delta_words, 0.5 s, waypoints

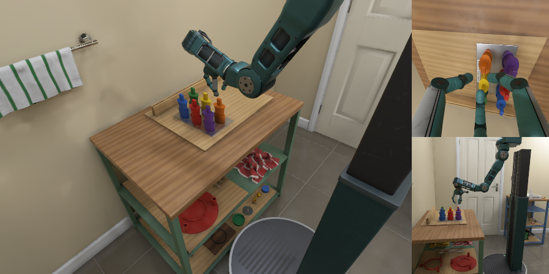R 17 495 888, 4 98 20, -94 11 -33, 33, tips 0 -25 153, 21 12 152, -21 12 152. Base. Camera 679, -4 65 76, 100 6 0

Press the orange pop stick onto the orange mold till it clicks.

R right 1 up 60 near 1 tipaway 16 tipleft 9 open 38t500481500i516510500m484510500 B500500500
